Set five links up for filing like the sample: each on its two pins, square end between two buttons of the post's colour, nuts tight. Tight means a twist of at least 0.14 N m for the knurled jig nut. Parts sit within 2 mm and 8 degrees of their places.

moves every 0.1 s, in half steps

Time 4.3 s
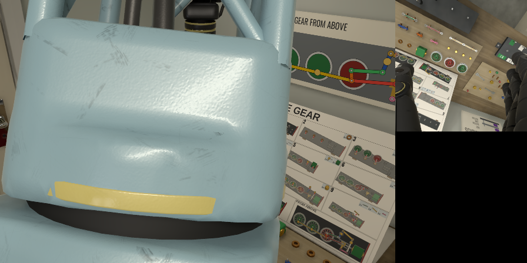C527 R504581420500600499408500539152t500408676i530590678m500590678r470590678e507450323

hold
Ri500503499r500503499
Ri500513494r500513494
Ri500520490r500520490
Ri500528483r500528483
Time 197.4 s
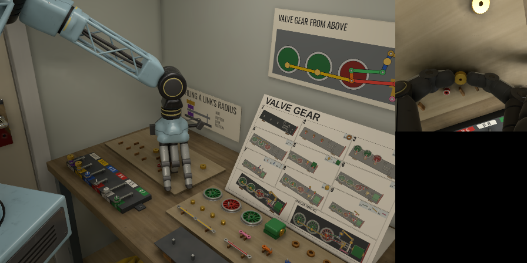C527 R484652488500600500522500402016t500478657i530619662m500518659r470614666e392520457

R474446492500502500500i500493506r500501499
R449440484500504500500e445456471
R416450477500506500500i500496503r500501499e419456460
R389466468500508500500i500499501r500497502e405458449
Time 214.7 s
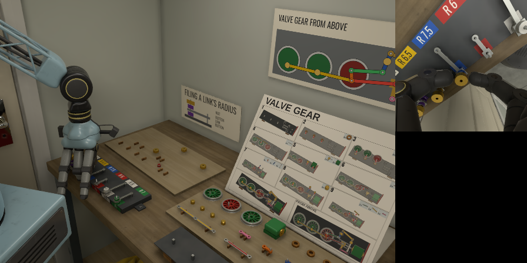C527 R423648471500600500502500400023t500476658i530625657m500522660r470624657e344506427

hold
R500502500
hold
R500500500
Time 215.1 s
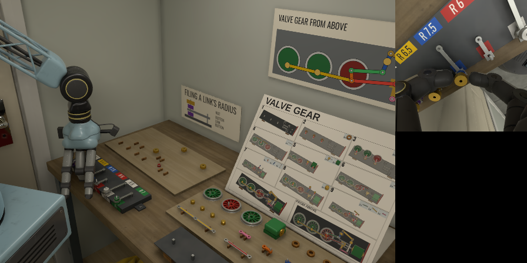C527 R423648471500600500506500400023t500476658i530625657m500522660r470624657e344506428

Rt500501500m500499500
Rt500505500m500495500
hold
R502500501m500495500
Rt500499500m500499500
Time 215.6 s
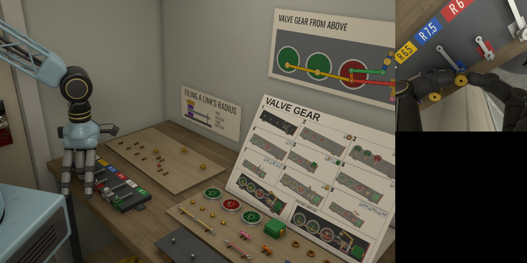C527 R423648471500600500506500400015t500479658i530625657m500518660r470624657e344506428

Rt500503497i500497503m500492496r500497503
Rt500509494i500493506m500484491r500495505
Rt500513492i500493506m500478487r500493506
Ri500492506m500480488r500492506
Rt500513494i500492506m500479488r500492506
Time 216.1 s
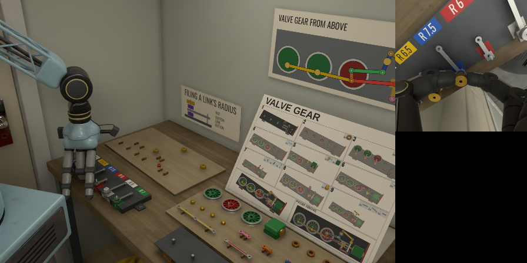C527 R423648471500600500506500400012t500481657i530617663m500516659r470617663e344506428

Ri500492506r500492506
Ri500492505r500492505
Ri500492505r500492505
Ri500492505r500492505
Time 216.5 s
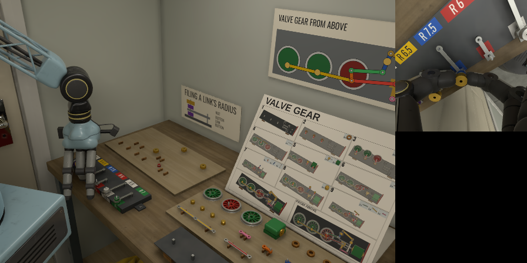C527 R423648471500600500506500400012t500481657i530608669m500516659r470608669e344506428

Ri500492505r500492505
R500498500500504500500i500493504r500493504
R500498500500510500500
R500498500500518500500
